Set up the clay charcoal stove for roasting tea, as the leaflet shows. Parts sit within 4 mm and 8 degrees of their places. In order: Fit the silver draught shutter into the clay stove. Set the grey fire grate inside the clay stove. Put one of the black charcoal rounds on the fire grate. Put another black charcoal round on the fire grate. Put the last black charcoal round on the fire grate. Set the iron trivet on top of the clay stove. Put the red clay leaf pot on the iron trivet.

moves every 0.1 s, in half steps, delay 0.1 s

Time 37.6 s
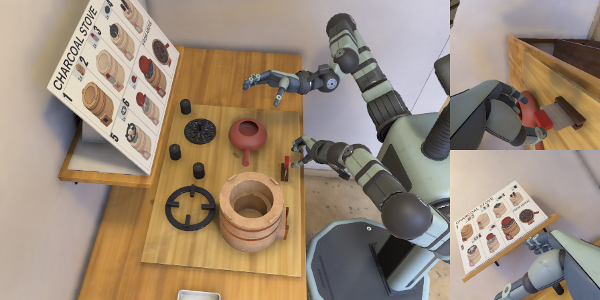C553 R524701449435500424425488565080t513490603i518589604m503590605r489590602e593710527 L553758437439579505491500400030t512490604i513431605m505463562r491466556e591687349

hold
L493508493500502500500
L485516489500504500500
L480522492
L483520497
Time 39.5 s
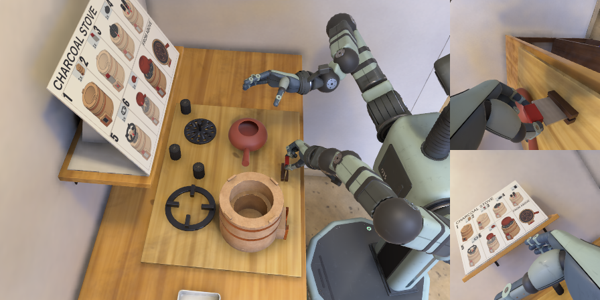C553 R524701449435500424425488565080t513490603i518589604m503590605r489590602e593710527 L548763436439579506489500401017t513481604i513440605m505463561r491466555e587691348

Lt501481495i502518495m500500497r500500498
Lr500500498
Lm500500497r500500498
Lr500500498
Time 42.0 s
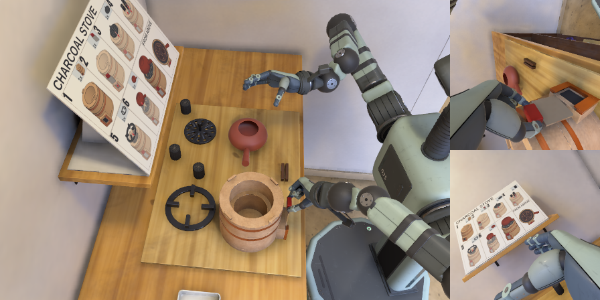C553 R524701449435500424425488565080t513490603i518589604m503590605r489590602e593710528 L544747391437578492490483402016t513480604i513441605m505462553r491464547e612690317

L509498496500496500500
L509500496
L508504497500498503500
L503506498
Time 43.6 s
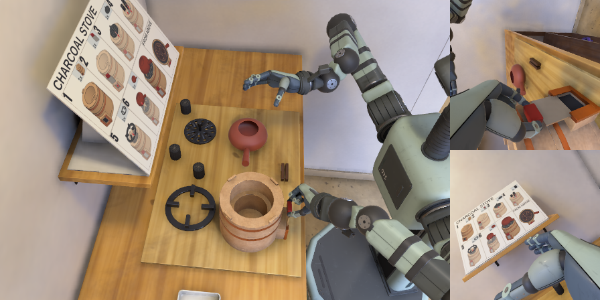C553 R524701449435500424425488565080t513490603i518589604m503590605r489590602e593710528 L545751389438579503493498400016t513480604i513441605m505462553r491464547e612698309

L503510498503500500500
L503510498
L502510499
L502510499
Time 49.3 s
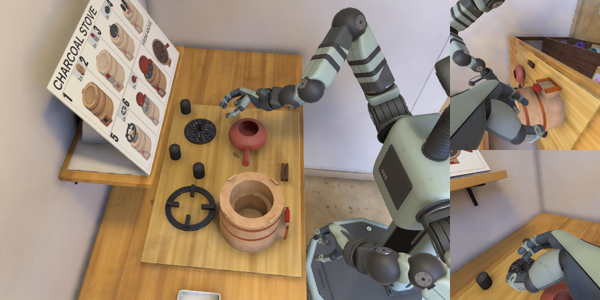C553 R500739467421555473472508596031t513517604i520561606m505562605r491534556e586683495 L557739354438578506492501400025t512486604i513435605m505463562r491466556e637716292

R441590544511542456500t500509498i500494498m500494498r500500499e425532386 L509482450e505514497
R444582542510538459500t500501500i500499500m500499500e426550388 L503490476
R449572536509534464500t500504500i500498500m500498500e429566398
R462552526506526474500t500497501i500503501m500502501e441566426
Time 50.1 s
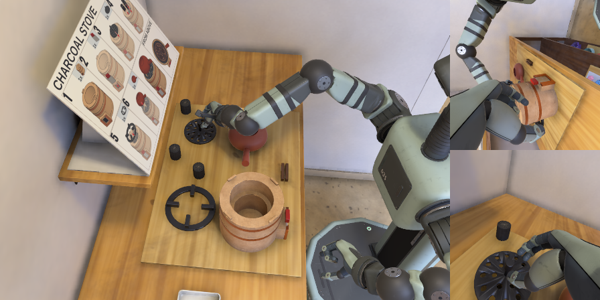C553 R483764479448585507513500599028t513519605i520560605m505560605r491534555e563699461 L558736344438579505492500400025t512486604i513435605m505463562r491466556e639720291

hold
hold
hold
R502498503 L501500504
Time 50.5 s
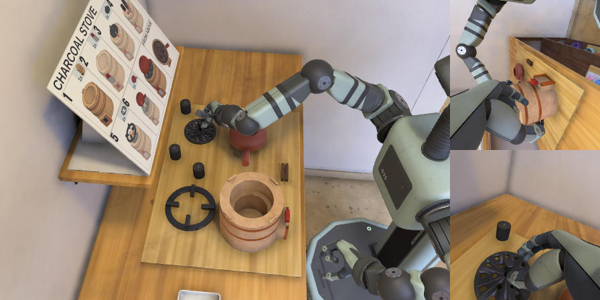C553 R483764479447585507513500599028t513519605i520560605m505560605r491534555e563699461 L559736344438579505492500400025t512486604i513435605m505463562r491466556e639720291

R503498505
L501498504
hold
hold
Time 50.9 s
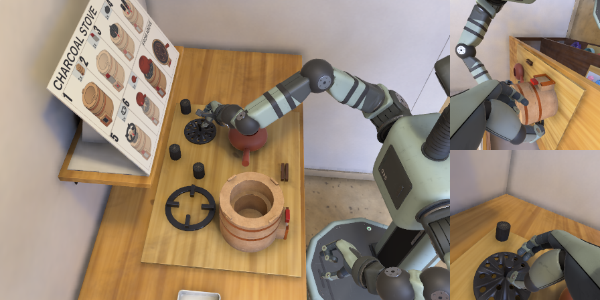C553 R484764480447585507513500599028t513519605i520560605m505560605r491534555e563699461 L558736344438579505492500400025t512486604i513435605m505463562r491466556e639720291

hold
R496506501
R488516501
R484522501
R485522503
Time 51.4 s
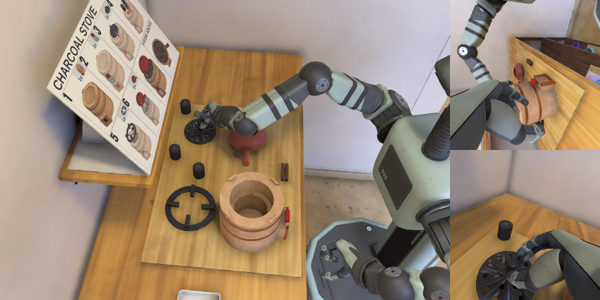C553 R482766480447585507513500599028t513519605i520560605m505560605r491534555e562700461 L558736344438579505492500400025t512486604i513435605m505463562r491466556e639720291

hold
R500504503
hold
Rt500503500i500498500m500498500
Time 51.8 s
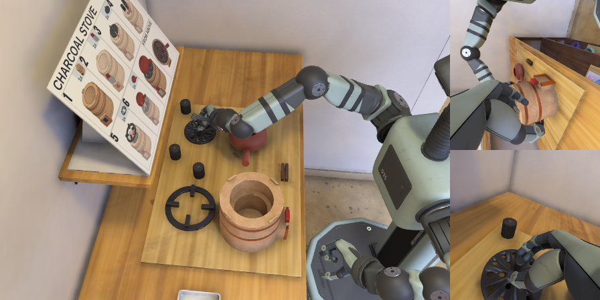C553 R480769480447585507513500599028t513519605i520560605m505560605r491534555e561703460 L558736344438579505492500400025t512486604i513435605m505463562r491466556e639720291

Rt500506500i500494500m500495500
Rm500495500
Rt500505500i500494500m500495500
Rt500505500i500494500m500495500
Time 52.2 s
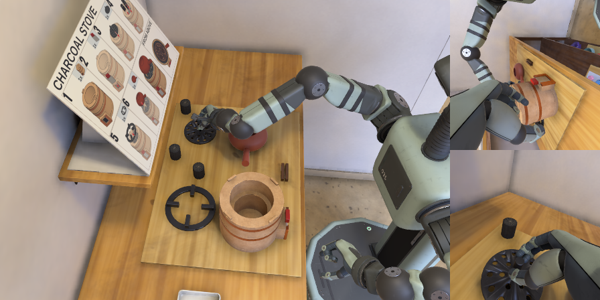C553 R480769480447585507513500599018t513524605i520555606m505555605r491534555e560704460 L558736344438579505492500400025t512486604i513435605m505463562r491466556e639720291

Rt500505500i500494500m500495500
Rt500505500i500494500m500495500
Rt500501500i500499500
Rt500508497i499496498m500497498
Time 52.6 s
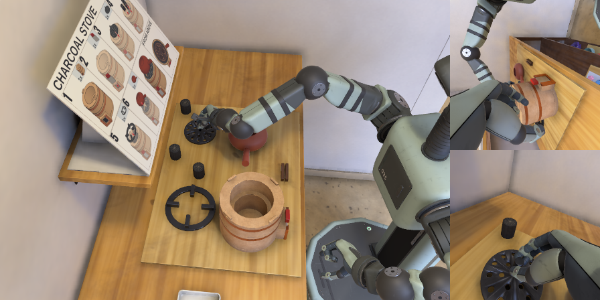C553 R480769480447585507513500599010t513527605i520550606m505551606r491534555e560703460 L558736344438579505492500400025t512486604i513435605m505463562r491466556e639720291

Rt501516494i499492496m500494496r500500498
Rt502521491i498489495m499492495
Ri498490496r500500497
R504498502t502519493m499491497
Rr500500498
Rr500500498
hold
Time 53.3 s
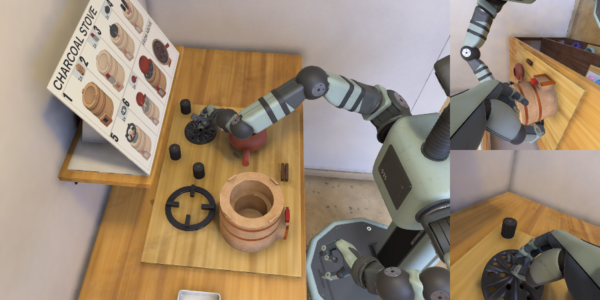C553 R480769480447585507513500599007t513529604i520549605m505550605r491534552e561703460 L558736344438579505492500400025t512486604i513435605m505463562r491466556e639720291

Rm500491496r500500498
hold
Rr500501498
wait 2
R503482500r500501499
R505466497
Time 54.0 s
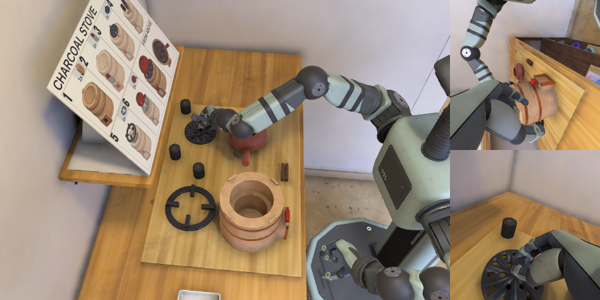C553 R480769480447585507513500599007t513529604i520549605m505550605r491535548e561703460 L558736344438579505492500400025t512486604i513435605m505463562r491466556e639720291

R512448482500494500500
R522440465500486500500
R531436444500478500500
R537438430500472500500
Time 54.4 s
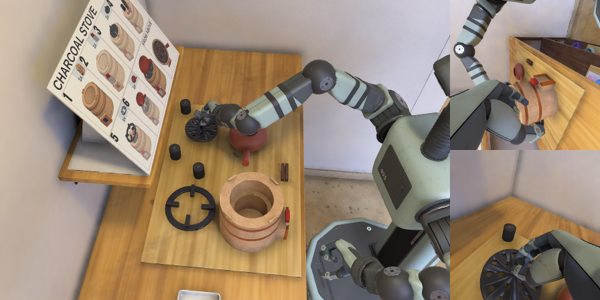C553 R483759474447585503506500600007t512530604i520549605m505550605r491536548e564698459 L558736344439579505492500400025t512486604i513435605m505463562r491466556e639720291

R539438424500470500500
R539438424500470500500
R538438422500470500500
R538438422500470500500
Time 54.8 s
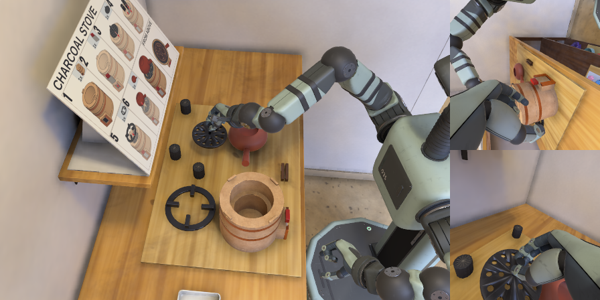C553 R490746457448585492485500599007t512530604i520549605m505550605r491536548e575686458 L558736344438579505492500400025t512486604i513435605m505463562r491466556e639720291

R539436424498470501500
R539436424500470500500
R539436424500470500500
R538440422500470500500
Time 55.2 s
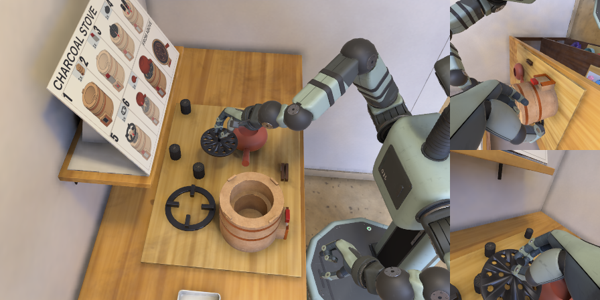C553 R498734440450585481464499593007t512530604i520549605m505550605r491536548e585678457 L558736344438579505492500400025t512486604i513435605m505463562r491466556e639720291

R540446421499470498500
R540452418499468498500
R541464413500468500500
R543478411500468500500
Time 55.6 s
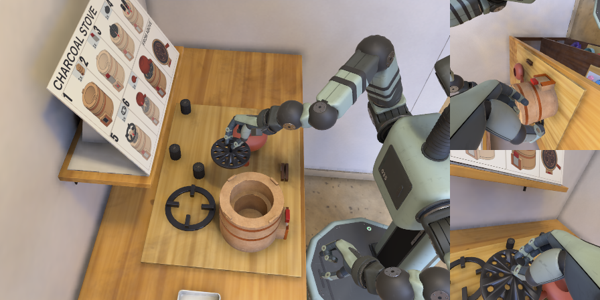C553 R506723422456585471444500583007t512530604i520549605m505550605r491536548e593674454 L558736344438579505492500400025t512486604i513435605m505463562r491466556e639720291

R543494409500468500500
R542504410498468501500
R539514419498472501500
R533518433500476500500
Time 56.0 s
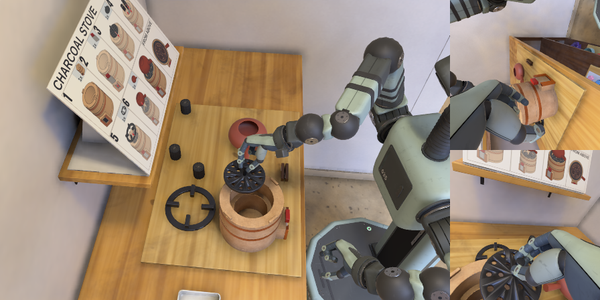C553 R515723402464585461426499568007t512530604i520549605m505550605r491536548e598673451 L558736344438579505492500400025t512486604i513435605m505463562r491466556e639720291

R526516453500482500500
R518508470499488498500
R511502488
hold
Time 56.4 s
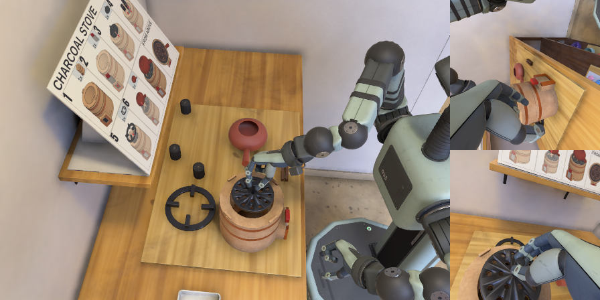C553 R520726392469585458419499559007t512530604i520549605m505550605r491536548e598673448 L558736344438579505492500400025t512486604i513435605m505463562r491466556e639720291

hold
hold
hold
hold
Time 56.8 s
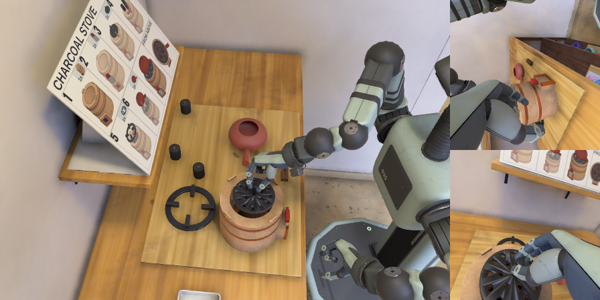C553 R520726392469585458419500559007t512530604i520549605m505550605r491536548e598674448 L558736344438579505492500400025t512486604i513435605m505463562r491466556e639720291

R502494503
hold
hold
hold
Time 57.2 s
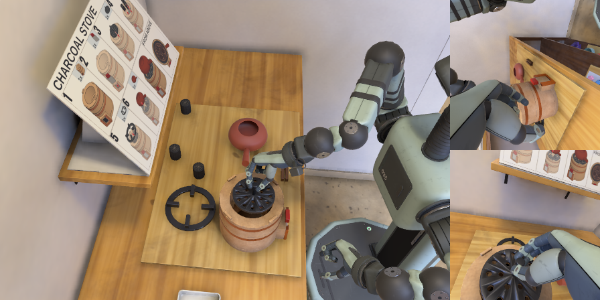C553 R520726392469585458419500559007t512530604i520549605m505550605r491536548e598674448 L558736344438579505492500400025t512486604i513435605m505463562r491466556e639720291

R500506503507496503500e485510493
R496520501513494501500
R496542501512496499500e472518485
R501558502
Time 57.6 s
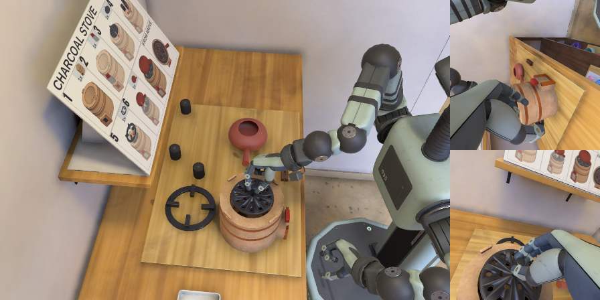C553 R519729392470587462418496557007t512530604i520549605m505550605r491536548e596675447 L558736344438579505493500400025t512486604i513435605m505463562r491466556e639720291

R503560505
R503550505498500501500
R502536503
R504524502t502514495i499493498m500492496r500501499
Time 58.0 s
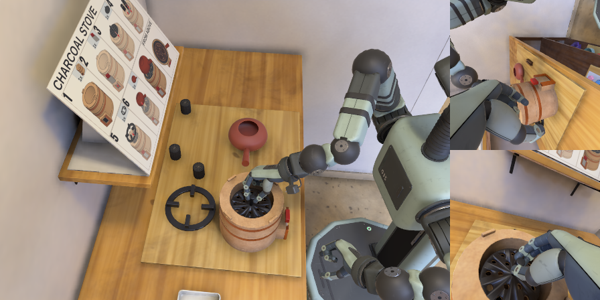C553 R519742392470588463418496556007t512530604i520549605m505550605r491536548e591678446 L558736344438579505492500400025t512486604i513435605m505463562r491466556e639720291

R502510503t500505499i500498500m500497499r500500499
Rt500499500i500501500m500501500r500499500
Rr500499501
Rm500501500r500500501
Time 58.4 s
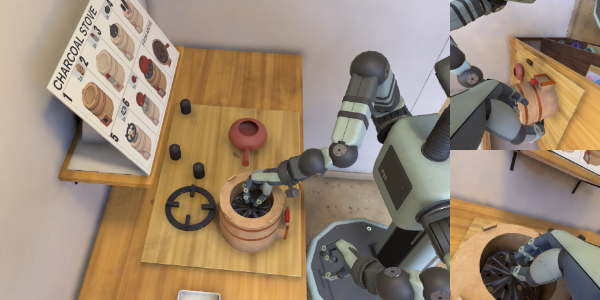C553 R519744392470588463418495556010t512528605i520550606m505551606r491535547e590679446 L558736344438579505492500400025t512486604i513435605m505463562r491466556e639720291

Rt500500499i500501500m500501500
Rt500498500i500503500m500503500
Rt500493500i500508500m500507500r500499502
Rt500491500i500508500m500508500r500499504
Rt500493500m500505500r500499505
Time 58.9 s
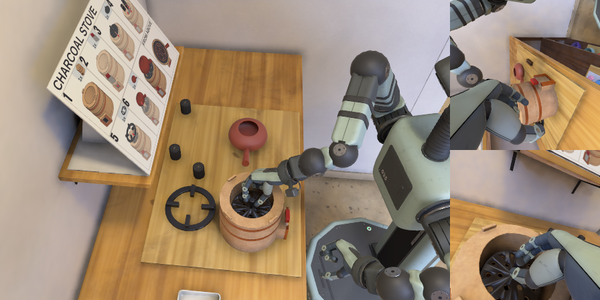C553 R519744392470588463418496556019t512524605i520555605m505556606r491535549e590679446 L558736344438579505492500400025t512486604i513435605m505463562r491466556e639720291

Rt500497500r500499505
hold
Rr500500502
Rm501500500r500500501
Rr500500501
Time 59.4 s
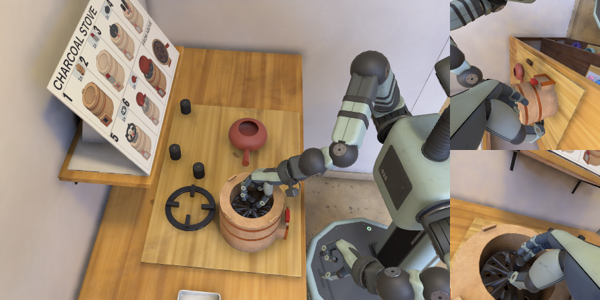C553 R519744392470588463418496556028t512519604i520559605m505560606r491534555e590679446 L558736344438579505492500400025t512486604i513435605m505463562r491466556e639720291

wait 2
R501484502
R501466502
R501446502
R504440502
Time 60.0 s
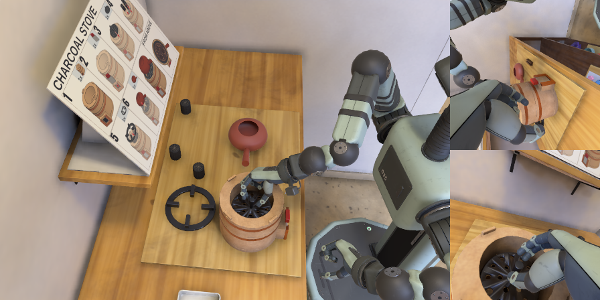C553 R518741392470588463418496556028t512519604i520559605m506560606r491534555e591678446 L558736344438579505492500400025t512486604i513435605m505463562r491466556e639720291

R502448503
R502464503
R501480502
R501492502
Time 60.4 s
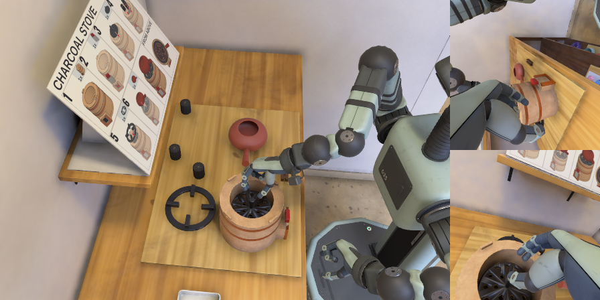C553 R519731392470588463418496556028t512519604i520559605m506560606r491534555e594676447 L558736344438579505492500400025t512486604i513435605m505463562r491466556e639720291

hold
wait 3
Rt500497501i499505501m499497498
Rt501488502i498514502m499485488
Rt500478500i496524500m499480474
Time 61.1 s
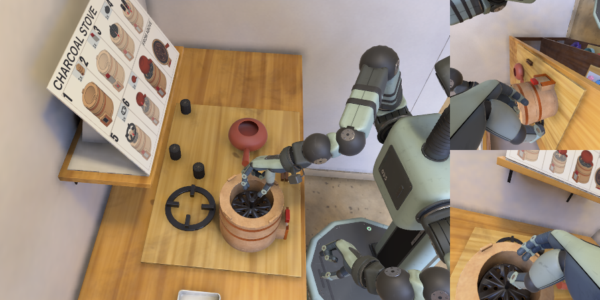C553 R519730392470588463417495556028t512518605i520560606m505559605r491534555e595676447 L558736344438579505492500400025t512486604i513435605m505463562r491466556e639720291

Rt501475498i496524497m500481463
Rt500481497i494516496
Ri496508498
Rm500499495
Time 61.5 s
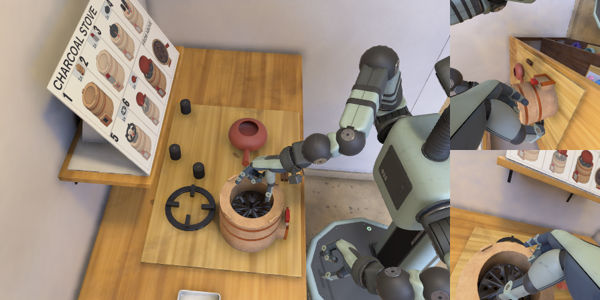C553 R519730392470588463417496556055t513494604i515586605m505536569r491534555e595676447 L558736344438579505492500400025t512486604i513435605m505463562r491466556e639720291

Rm500501496
R499498506t500505501i500498501
R488494521502504499500t500509501i500496501
R471488539502508496500t500512501i500493501
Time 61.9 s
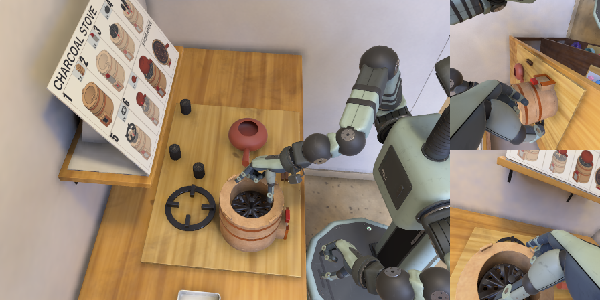C553 R518730392470588463417495556058t512491604i513587604m505537563r491534555e595676447 L558736344438579505492500400025t512486604i513435605m505463562r491466556e639720291

R451488566503512493500t500512500i500491500
R433494586503516493500t500511500i500490500
R426508596503518493500t500504500i500490500
R426524596505518494500t500504500i500495500
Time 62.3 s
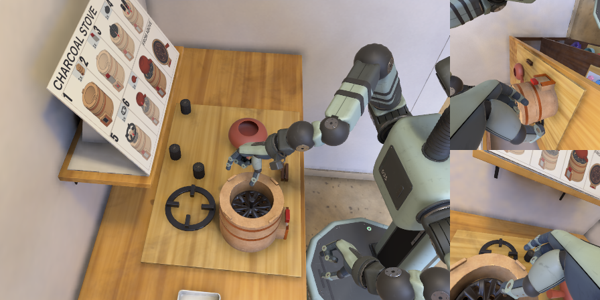C553 R509728404470590467422498563039t513505605i513577605m505537562r491534555e591677450 L558736344438579505492500400025t512486604i513435605m505463562r491466556e639720291

R432546591507518493500i500499500
R438566582504518492500t500508500i500496500m500500499r500500499
R444584573504520492500t500499500i500498500m500499500r501500500
R451594566505520494500t500501500i500496500r501500500
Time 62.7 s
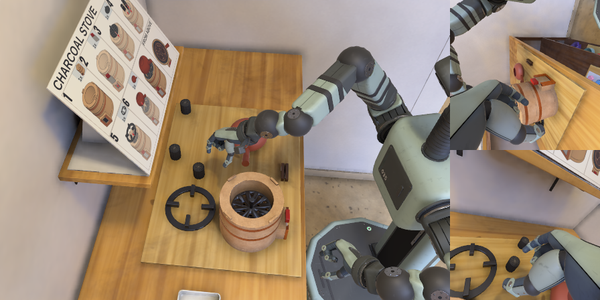C553 R494737423472592474431499572032t512509605i513572605m505537562r491534555e581682453 L558736344438579505493500400025t512486604i513435605m505463562r491466556e639720291

R460596555505518494500t500498500i500499500m500500501r500500501
R466590546504516495500
R475572534502512496500i500501500
R484548526502508496500
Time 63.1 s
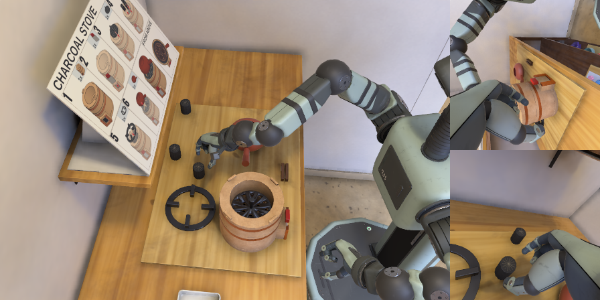C553 R484757435474595481441500581030t512510605i513569605m505537563r492534556e570693452 L558736344438579505493500400025t512486604i513435605m505463562r491466556e639720291

R493522515
hold
hold
hold
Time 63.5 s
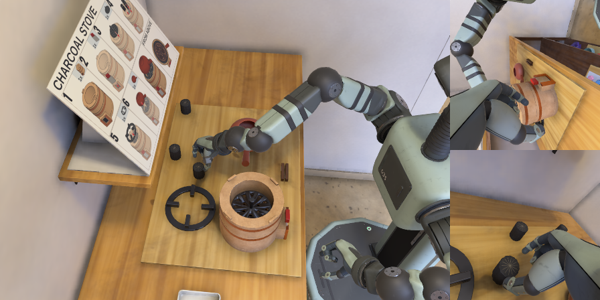C553 R482764438475595483444500583031t512509605i513570605m505537563r492534556e567697451 L558736344438579505492500400025t512486604i513435605m505463562r491466556e639720291

R499508496
R496516491
R495524489
R495522493
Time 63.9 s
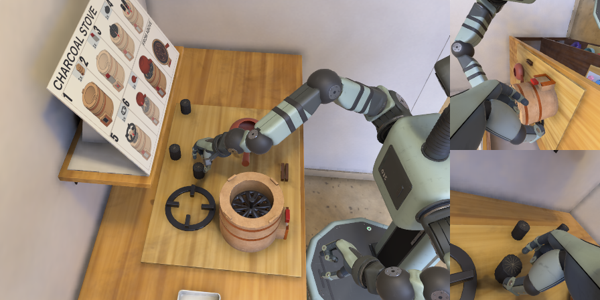C553 R481766437475595483444500583031t512509605i513570605m505537563r492534556e566698450 L558736344438579505492500400025t512486604i513435605m505463562r491466556e639720291

R499514498
hold
R502500503
Rt500502500i500498500
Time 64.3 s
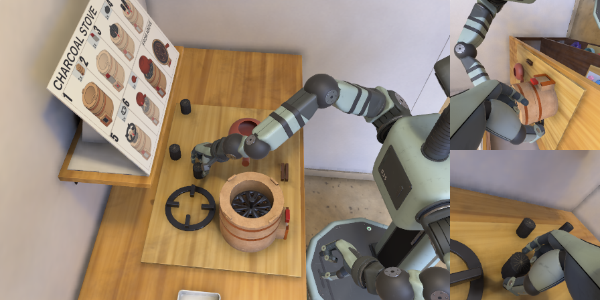C553 R480769436475595483444500583031t512509605i513570605m505537563r492534556e565701449 L558736344438579505492500400025t512486604i513435605m505463562r491466556e639720291

Rt500505500i500495500
Rt500508500i500491500
hold
Rt500504499m500500499r500500499
Rt500500499i500499500
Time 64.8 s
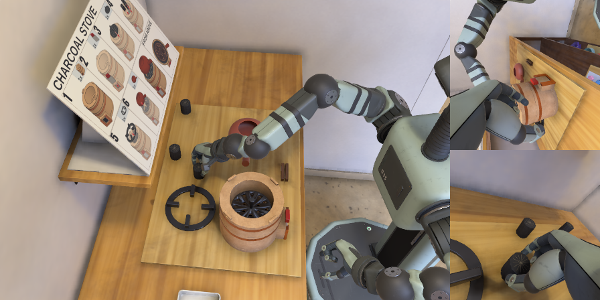C553 R480769436475595483444500583021t513516605i513563605m505537563r492534556e565701449 L558736344438579505492500400025t512486604i513435605m505463562r491466556e639720291

Rt500503499i500496499
Rt501507499i501492498m500500498r500500498
Rt501511499i501488498m500500497r500500497
Ri501490498
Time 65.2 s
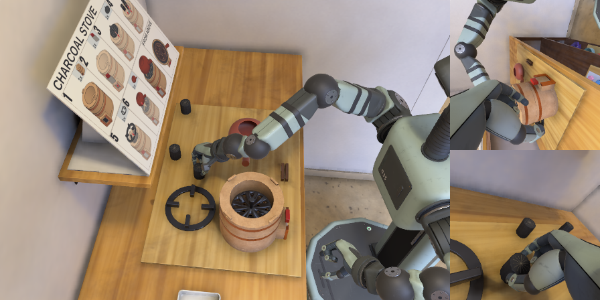C553 R480769436475595483444500583020t513516604i513561605m505537562r492534555e565701449 L558736344438579505492500400025t512486604i513435605m505463562r491466556e639720291

Rt501511498i501490498m500500497r500500498
Rt501512498m500500497r500500498
Ri501489498r500500498
R502494503m500500497r500500498
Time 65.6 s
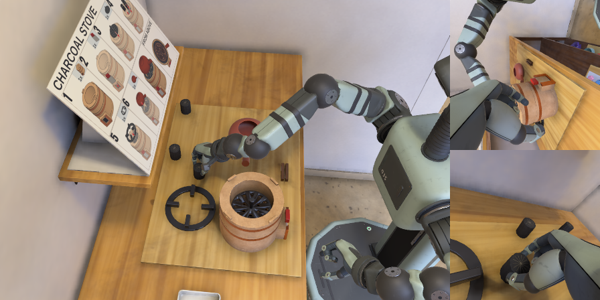C553 R480769436475595483444500583019t513517604i513560605m505537558r492534552e565701449 L558736344438579505492500400025t512486604i513435605m505463562r491466556e639720291

R504476502
R506454498m500500498r500501498
R516428489500494500500m500500498
R528408481500490500500
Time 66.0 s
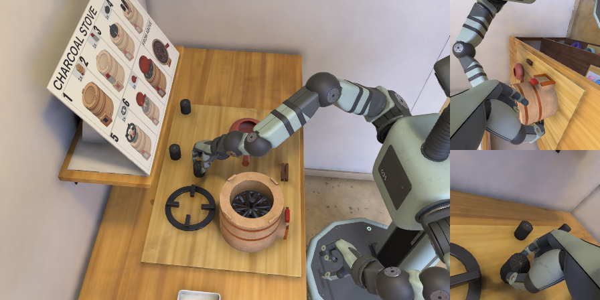C553 R480765436475595483444500583018t513517604i513560605m505537555r492534549e566699449 L558736344438579505492500400025t512486604i513435605m505463562r491466556e639720291

R539396472500486500500m500501498r500501498
R545392466500484500500
R552398459500484500500
R557404453500484500500
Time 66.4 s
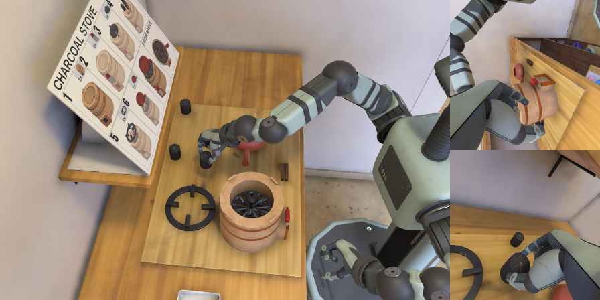C553 R488744430476595481436500577019t513517604i513560605m505538553r492535547e575688449 L558736344438579505492500400025t512486604i513435605m505463562r491466556e639720291

R567416446500484500500
R575428440500484500500
R584452432500484500500
R586474428500482500500
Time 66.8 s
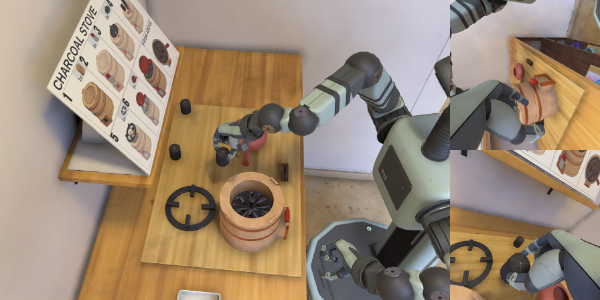C553 R501726418478595478428500569019t513517604i513560605m505538552r492536547e588680446 L558736344438579505492500400025t512486604i513435605m505463562r491466556e639720291

R584500432499482498500
R574518441499486498500
R555524457500490500500
R537520472498492501500
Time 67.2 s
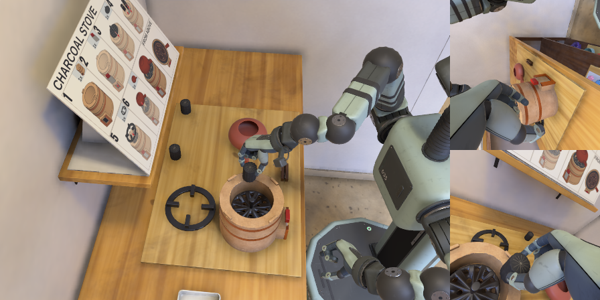C553 R518725403481595476420500560019t513517604i513560605m505538552r492536547e597675445 L558736344438579505492500400025t512486604i513435605m505463562r491466556e639720291

R520512486
hold
hold
hold
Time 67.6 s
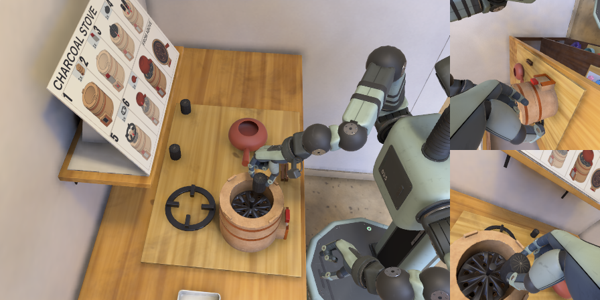C553 R523728399482595474418500557019t513517604i513560605m505538552r492536547e598675445 L558736344438579505492500400025t512486604i513435605m505463562r491466556e639720291

R500510503503500498500
R500524503507500495500
R501540502
R501550502
R502550503
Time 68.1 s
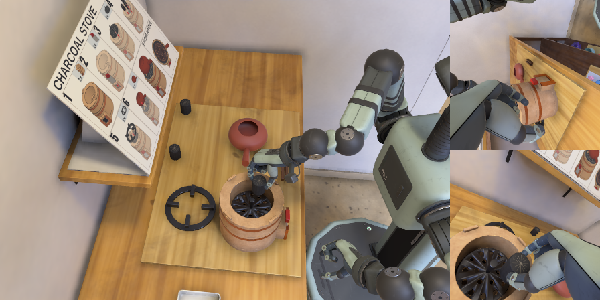C553 R523733399484596477418500557019t513517604i513560605m505538552r492536547e597676444 L558736344438579505492500400025t512486604i513435605m505463562r491466556e639720291

R502544503
R502530503
R502520503t500508498i501492498r500501500
Rt500503500i500497500r500501500
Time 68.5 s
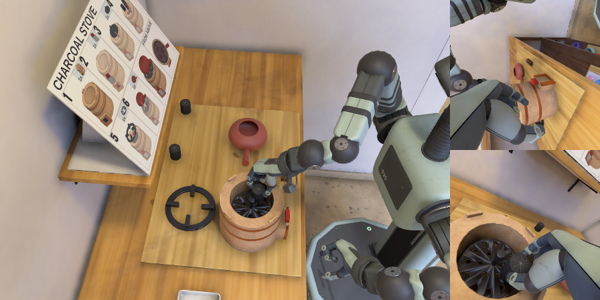C553 R523742399484596477418500557019t513517604i513560605m505538552r492536547e593677444 L558736344438579505492500400025t512486604i513435605m505463562r491466556e639720291

Rt500499500i500501500r500499500
Rr500499500
R501500502t500499500i500501500
Rt500499500i500501500
Rt500497500i500503500
Rt500496500i500505500m500499503r500499502
